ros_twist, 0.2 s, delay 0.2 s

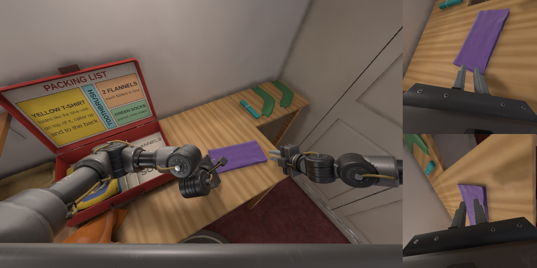R 479 -310 86, 64 27 -72, -69 -20 -70, 19. L 431 -54 92, 65 -35 -67, -75 -43 -50, 19. Base. Head 0 52. Camera 125 0 686, 62 0 -79, 0 -100 0

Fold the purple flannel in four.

right_twist: {linear: {x: 0.000, y: 0.000, z: 0.000}, angular: {x: 0.00, y: 0.00, z: 0.00}}
right_gripper: {position: 0.019}
left_twist: {linear: {x: 0.011, y: 0.074, z: 0.051}, angular: {x: -0.54, y: 0.76, z: 0.55}}
left_gripper: {position: 0.019}
cmd_vel: {linear: {x: 0.000, y: 0.000}, angular: {z: 0.00}}
head: {pan: 0.00, tilt: 0.00}
